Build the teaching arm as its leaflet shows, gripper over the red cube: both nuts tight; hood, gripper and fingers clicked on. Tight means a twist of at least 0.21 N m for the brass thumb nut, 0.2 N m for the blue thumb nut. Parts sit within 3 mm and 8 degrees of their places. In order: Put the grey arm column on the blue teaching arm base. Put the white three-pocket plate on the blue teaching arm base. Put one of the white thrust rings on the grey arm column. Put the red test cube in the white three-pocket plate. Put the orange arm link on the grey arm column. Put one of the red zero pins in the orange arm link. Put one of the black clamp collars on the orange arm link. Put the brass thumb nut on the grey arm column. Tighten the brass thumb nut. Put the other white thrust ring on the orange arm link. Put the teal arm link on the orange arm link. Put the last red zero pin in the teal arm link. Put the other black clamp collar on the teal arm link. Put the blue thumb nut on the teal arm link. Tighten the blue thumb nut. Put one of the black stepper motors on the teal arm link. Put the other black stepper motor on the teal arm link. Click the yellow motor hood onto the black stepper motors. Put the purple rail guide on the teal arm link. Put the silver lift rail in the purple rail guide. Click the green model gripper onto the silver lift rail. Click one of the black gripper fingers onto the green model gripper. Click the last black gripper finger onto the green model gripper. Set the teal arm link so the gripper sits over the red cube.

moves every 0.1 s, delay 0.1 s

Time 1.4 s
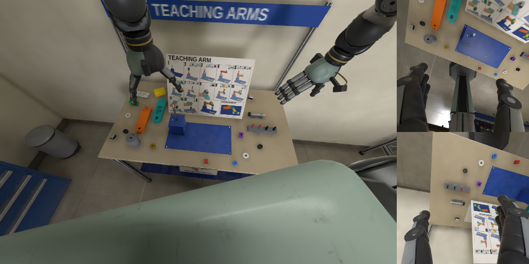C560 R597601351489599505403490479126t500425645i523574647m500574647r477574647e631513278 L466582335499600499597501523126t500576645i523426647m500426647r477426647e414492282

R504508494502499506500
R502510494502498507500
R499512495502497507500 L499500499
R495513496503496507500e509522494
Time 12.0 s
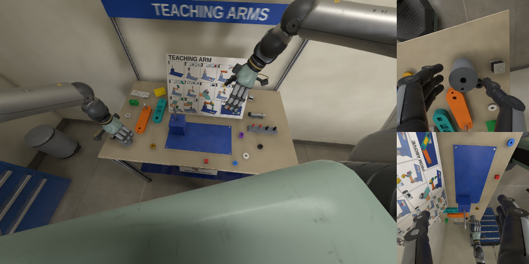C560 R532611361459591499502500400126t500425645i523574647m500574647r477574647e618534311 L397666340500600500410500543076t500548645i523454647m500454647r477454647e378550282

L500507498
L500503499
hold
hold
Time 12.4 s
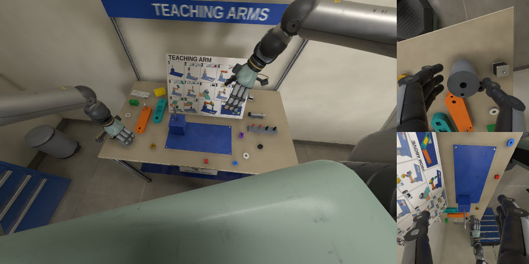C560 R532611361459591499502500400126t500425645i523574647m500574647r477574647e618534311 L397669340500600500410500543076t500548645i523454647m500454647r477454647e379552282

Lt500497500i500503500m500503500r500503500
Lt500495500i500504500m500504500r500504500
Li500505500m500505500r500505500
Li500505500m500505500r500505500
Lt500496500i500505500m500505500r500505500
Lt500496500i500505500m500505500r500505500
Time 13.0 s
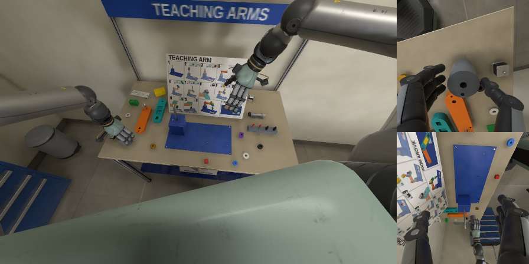C560 R532611361459591499502500400126t500425645i523574647m500574647r477574647e618534312 L397669340500600500410500543068t500544645i523459647m500459647r477459647e379552282

Lt500496500i500505500m500505500r500505500
Lt500496500i500505500m500505500r500505500
Lt500495500i500505500m500505500r500505500
Lt500495500i500505500m500505500r500505500
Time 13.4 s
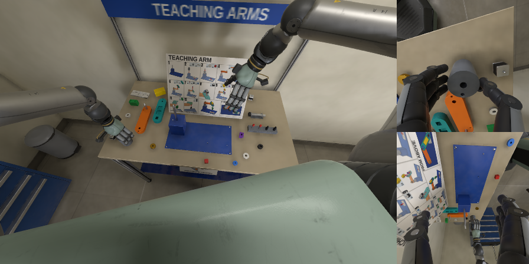C560 R532611361459591499502500400126t500425645i523574647m500574647r477574647e618534312 L397669340500600500410500543058t500540645i523464647m500464647r477464647e379552282

Lt500499500i500506500m500501500r500506500
Li500506500r500506500
Li500506500r500506500
Li500506500r500506500
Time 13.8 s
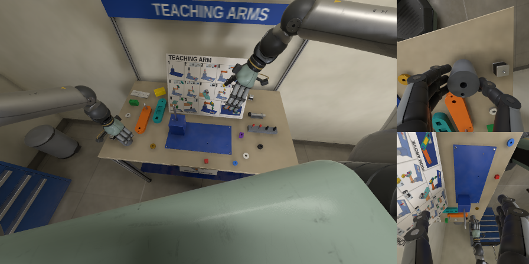C560 R532611361459591499502500400126t500425645i523574647m500574647r477574647e618534312 L397669340500600500410500543056t500539646i523470647m500465647r477470647e379552282

Li500506500r500506500
Li500502499r500501499
Lt500491498i500504499m500505499r500504499
Lt500482496i500507497m500509498r500507497
Lt500475494i500511497m500512498r500511497
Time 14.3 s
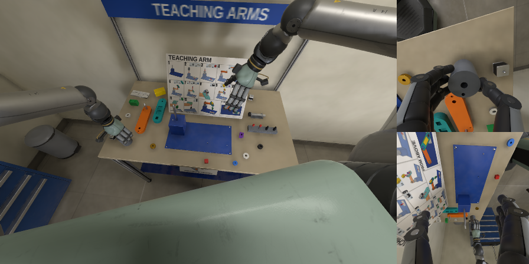C560 R532611361459591499502500400126t500425645i523574647m500574647r477574647e618534312 L397669340500600500410500543055t500539645i523475647m500466647r477474647e379552282

Lr500511497
L500497499i500511497m500513498r500512497
L500493499
L500489499
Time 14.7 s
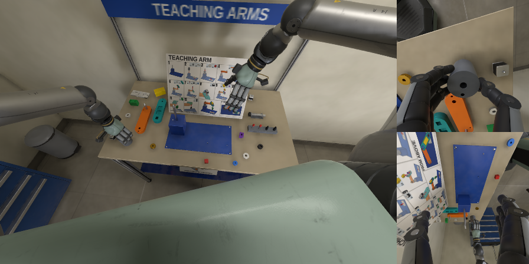C560 R532611361459591499502500400126t500425645i523574647m500574647r477574647e618534311 L397669340500600500410500543052t500536645i523476646m500467647r477475646e379552282

L500486499
L500485499
L500486499
L500491498
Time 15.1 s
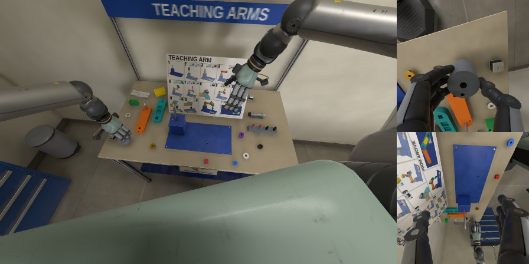C560 R532611361459591499502500400126t500425645i523574647m500574647r477574647e618534311 L397663340500600500410500543052t500537645i523476646m500467647r477475646e378549281

L500495499
L500498499
hold
hold
L504496500500498499500
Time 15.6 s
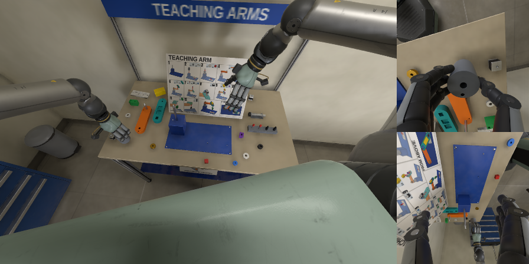C560 R532611361459591499502500400126t500425645i523574647m500574647r477574647e618534311 L397662340500600500410500543052t500537645i523476646m500467647r477475646e377548281

L509492501500495499500
L514487503500492500500
L520483504500489500500
L525478505500484500500
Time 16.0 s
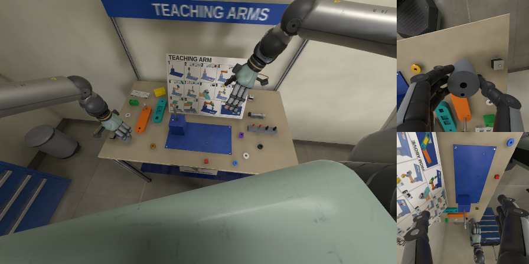C560 R533611361459591499502500400126t500425645i523574647m500574647r477574647e618534312 L401659341501600500407500536052t500537645i523476646m500467647r477475646e378547281

L530474507500479500500e511491511
L534470509500474500500e515489514
L538467509500469500500e517489515
L540466509500465500500e519491516
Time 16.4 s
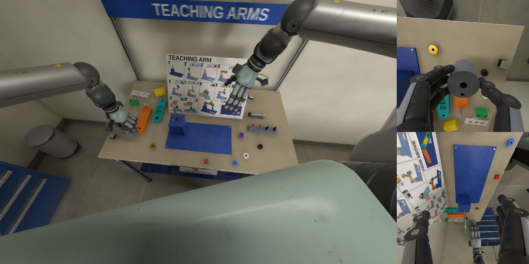C560 R532611361459591499502500400126t500425645i523574647m500574647r477574647e618534311 L414648344500600500400500506052t500537645i523476646m500467647r477475646e382543285

L541465510500463499500e524485518
L540465509500462499500e529474518
L539465509500462500500e531474517
L540465509500462499500e532475515
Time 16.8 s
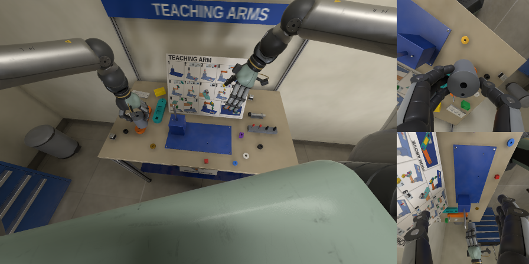C560 R532611361459591499502500400126t500425645i523574647m500574647r477574647e618534311 L431633349500600501412500453052t500537645i523476646m500467647r477475646e391535292

L539466510500462499500e534474513
L538466510500463499500e537474512
L537466509500465499500e536477510
L535469508500469500500e535479507
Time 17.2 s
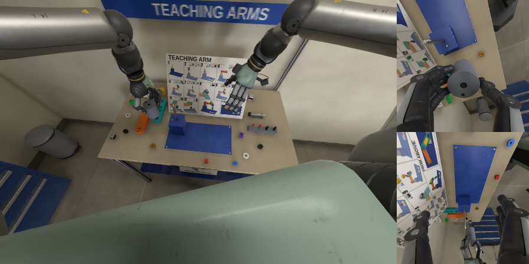C560 R532611361459591499502500400126t500425645i523574647m500574647r477574647e617534311 L449618354500600501452500413052t500537645i523476646m500467647r477475646e405523297

L533472507500473500500e534485507
L529476507500478499500e531490506
L526481506500482499500e529490504
L520492504500486500500e524496504
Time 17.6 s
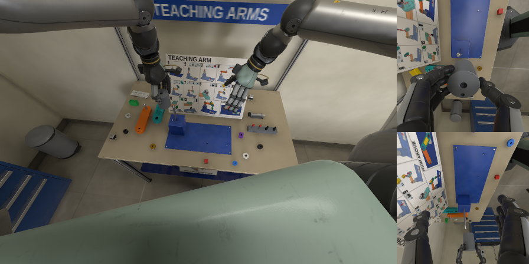C560 R532612361459591499502500400126t500425645i523574647m500574647r477574647e617534311 L463606358500600500491500400052t500537645i523476646m500467647r477475646e419516300

L513502502501489500500e515504505
L506507500501493499500
L501508499500496499500
L498505498500498500500
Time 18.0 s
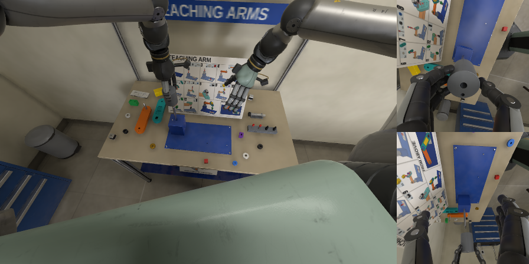C560 R532611361459591499502500400126t500425645i523574647m500574647r477574647e617534311 L470606360500600501509501400052t500537645i523476646m500467647r477475646e425515301

hold
hold
L500499498
hold
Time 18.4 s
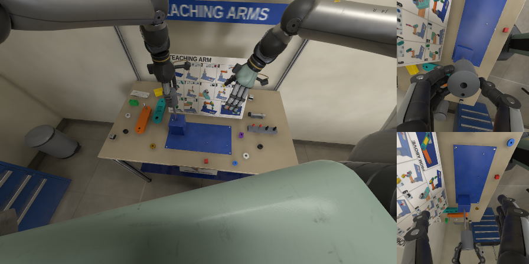C560 R532611361459591499502500400126t500425645i523574647m500574647r477574647e617534311 L470607360500600501510501401052t500537645i523476646m500467647r477475646e425516302

hold
hold
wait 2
L498499498
hold
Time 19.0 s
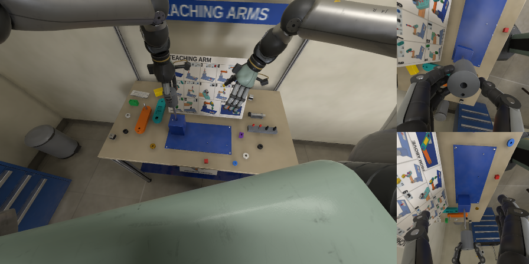C560 R532611361459591499502500400126t500425645i523574647m500574647r477574647e617534311 L470607360500600501510501401052t500537645i523476646m500467647r477475646e425516302

hold
hold
L500502499
L500507500
L500510500
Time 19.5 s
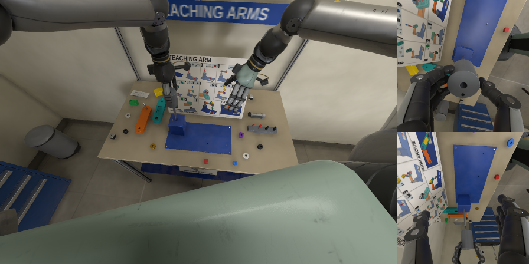C560 R532611361459591499502500400126t500425645i523574647m500574647r477574647e617534311 L470609360500600501510501401052t500537645i523476646m500467647r477475646e425517302

L500511499500501500500
L500509498
L500506498500500500500
L500503498
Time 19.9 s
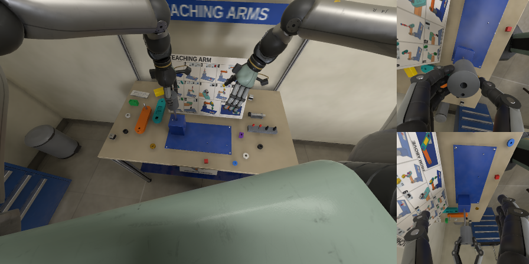C560 R532611361459591499502500400126t500425645i523574647m500574647r477574647e617534311 L470613360500600500510500400052t500537645i523476646m500467647r477475646e425520303

hold
hold
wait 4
L499501499
L499503499
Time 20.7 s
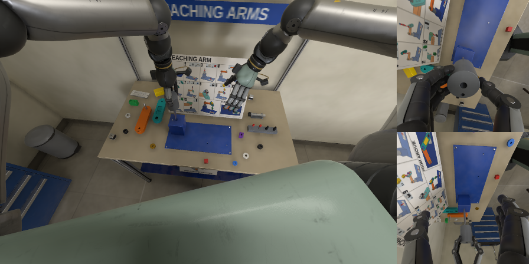C560 R532611361459591499502500400126t500425645i523574647m500574647r477574647e617534311 L470614360500600500510500400052t500537645i523476646m500467647r477475646e425520303

L499505499
L499504499
L499502498
hold
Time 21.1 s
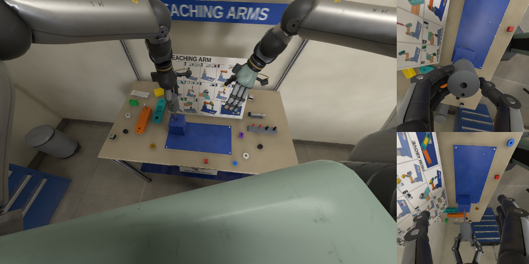C560 R532611361459591499502500400126t500425645i523574647m500574647r477574647e617534311 L470616361500600500510500400052t500537645i523476646m500467647r477475646e425522304

hold
hold
hold
L499504498
L499509498
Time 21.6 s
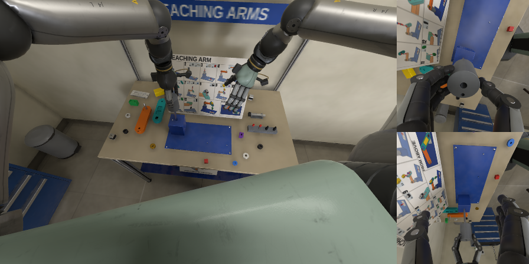C560 R532611361459591499502500400126t500425645i523574647m500574647r477574647e617534311 L470617361500600500510500400052t500537645i523476646m500467647r477475646e425522304

L499515498
L499518499
L499519499e505511504
L499520498e505511504
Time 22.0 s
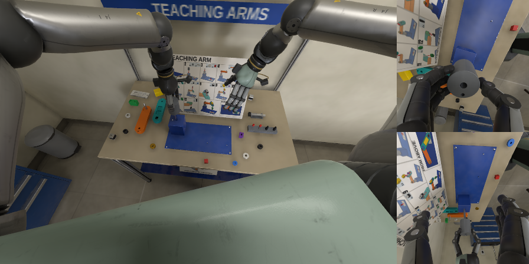C560 R532611361459591499502500400126t500425645i523574647m500574647r477574647e617534311 L470624361500600500510500400052t500537645i523476646m500467647r477475646e425526305

L499520498e503513504
L499520498
L499520498
L498519499m500514497e500521504
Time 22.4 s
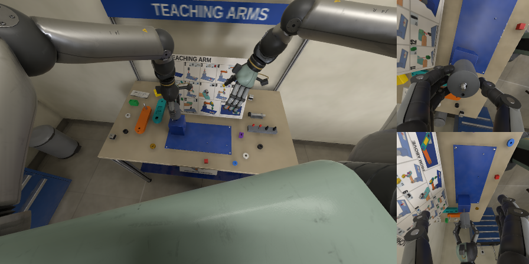C560 R532611361459591499502500400126t500425645i523574647m500574647r477574647e617534311 L470633361500600500510500400052t500536645i523476646m500467647r477475646e426531307

L499518498
L498517498500500500500
L499513498
L499508498
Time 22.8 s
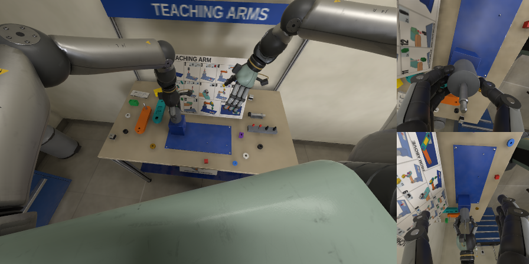C560 R532611361459591499502500400126t500425645i523574647m500574647r477574647e617534311 L470641361500600500509500400052t500536645i523476646m500467647r477475646e426538308

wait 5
Lt500489498i500506499m500507499r500506499
Lt500499500i500501500m500501500r500501500
Lt500501500i500499500m500499500r500499500
hold
Lt500501500i500499500m500499500r500499500
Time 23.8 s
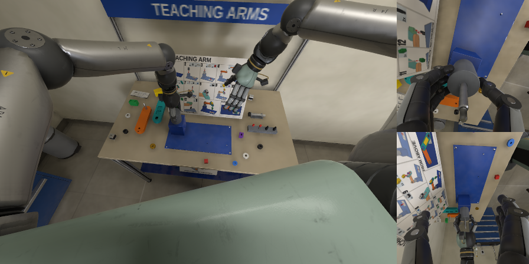C560 R532611361459591499502500400126t500425645i523574647m500574647r477574647e617534311 L470643361500600500509500400056t500538645i523474647m500465647r477473647e426540308

Li500499500m500499500r500499500
L499500499t500505500i500495500m500495500r500495500
Lt500509500i500486500m500492500r500486500
Lt500510500i500482500r500484500
Lt500505500i500488500m500496500r500489500
Lt500501500m500499500
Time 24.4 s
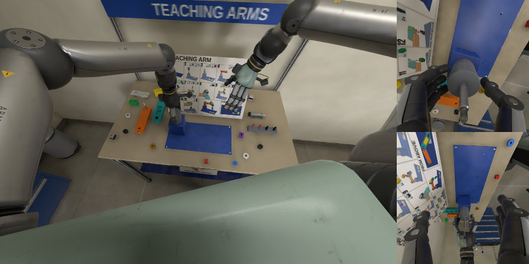C560 R532611361459591499502500400126t500425645i523574647m500574647r477574647e617534311 L470643361500600500510500400069t500545645i523463647m500458647r477463647e426540308

Lt500498500i500500499
L499499498t500497500
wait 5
L499497499
L499493499
